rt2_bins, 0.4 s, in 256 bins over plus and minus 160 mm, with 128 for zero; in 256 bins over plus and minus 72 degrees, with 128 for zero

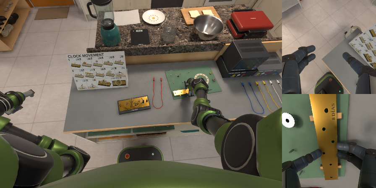R 579 -415 20, 1 0 -100, -99 -12 -1, 31, tips 0 -23 129, 12 24 131, -12 24 131. L 389 535 415, 39 38 -84, 70 -71 0, 67, tips 0 43 145, 12 -41 147, -12 -41 147. Base. Camera 96 -4 1002, 44 -3 -90, -7 -100 0

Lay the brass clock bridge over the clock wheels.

0 128 128 131 128 128 128 223 128 132 124 128 125 126 128 125 126 128 128 128 128 128 128 121 128 128 128 128 128 128 128 128 128 128 128 128
